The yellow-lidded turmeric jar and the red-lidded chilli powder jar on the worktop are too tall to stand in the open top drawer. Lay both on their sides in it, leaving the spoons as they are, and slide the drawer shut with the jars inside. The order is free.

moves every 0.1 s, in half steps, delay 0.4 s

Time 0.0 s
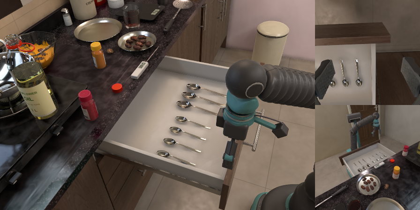C543 R532650361500600500458500409096e614640380

hold
R500494500
R500480500e500482500
R500468500e502464501
R500464500e504458501
R500472500e502470501
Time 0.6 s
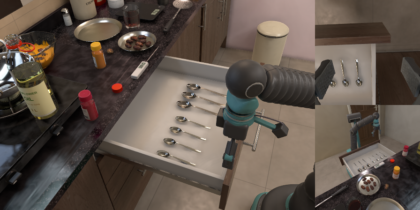C543 R532650361500600500458500409096e614640380

Re502486501
hold
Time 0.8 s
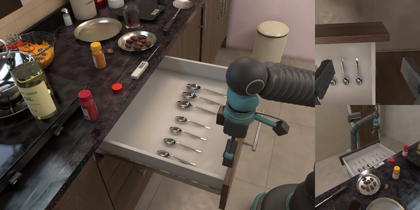C543 R532647361500600500458500409096e613639380

hold
hold
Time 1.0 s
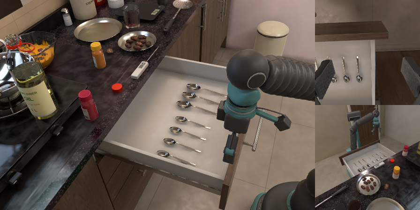C543 R532643361500600500458500409096e614635380

hold
R502502501500496500500
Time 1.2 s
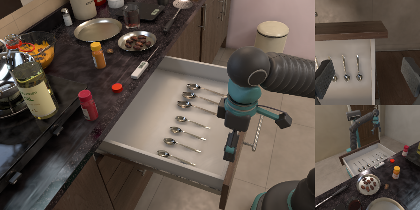C543 R532643361500600500458500409096e614633380

R506504502502492501460
R512506504502486504460
R518508503503480507460
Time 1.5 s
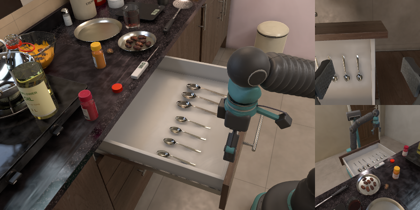C543 R532643361500600500458500409096e614633380

R521514505504474508500
R524518507506468509460
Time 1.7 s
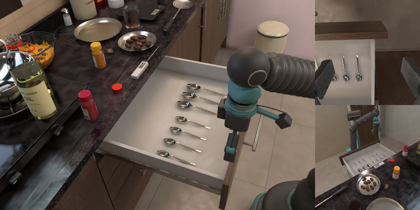C543 R533643361500600500460500408096e614633380

R524520507509464509460
R524520507509464509460
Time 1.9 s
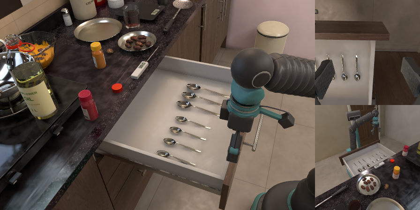C543 R534644361498600501466500406096e616632381

R524520507509464509460
R525520510509464509472
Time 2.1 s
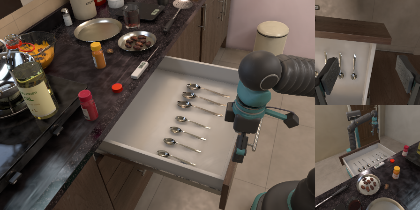C543 R536645362495600502475501403075e621632382

R522524511509464509500
R520524510510466507500
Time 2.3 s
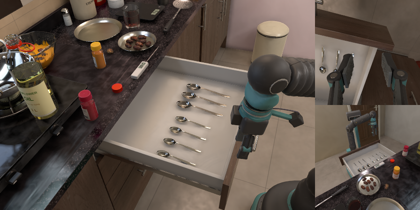C543 R539648363491600505489504401036e627631383

R520524510511466508500
R519524511513464506500
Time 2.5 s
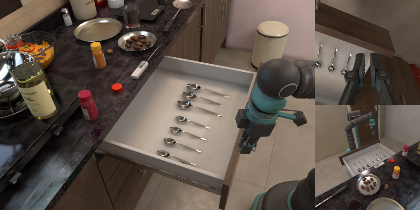C543 R541650364487599506502507400000e632631385

R519526511513464506500
R517526510513466506500
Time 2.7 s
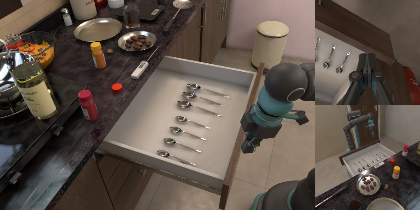C543 R544653365484598508515510402000e638632386

R516526512513466506500
R514528512514466505500
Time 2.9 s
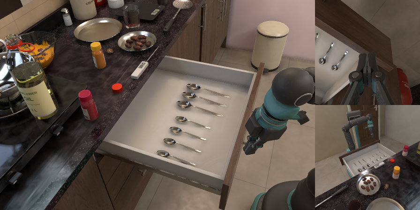C543 R546655366480597510527515405000e642632388

R514528512517466504500
R512528511517466504500
